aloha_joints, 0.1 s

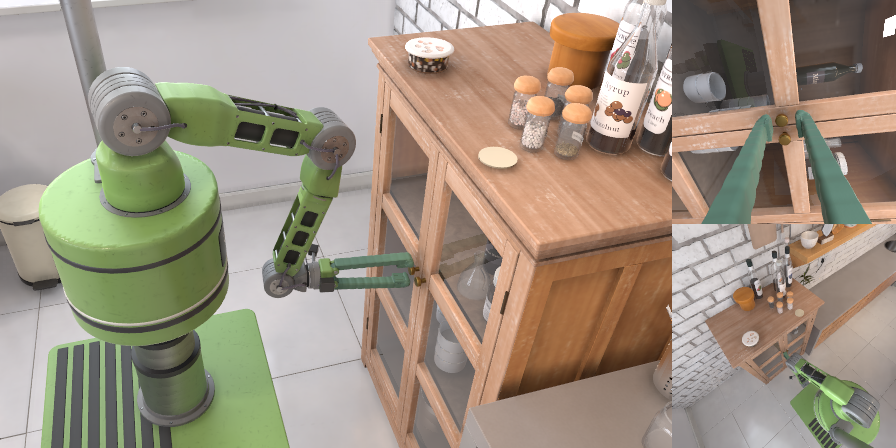R joints -9 106 99 17 -111 -83, 647 5 805, 99 -12 -6, 6 0 100, 44. Torso joints 155. Camera 136 -1078 1898, 23 75 -62, 96 -28 2
[-0.161, 1.845, 1.731, 0.299, -1.931, -1.449, 0.31, 0.155]

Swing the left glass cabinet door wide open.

[-0.135, 1.846, 1.719, 0.252, -1.926, -1.470, 0.31, 0.155]
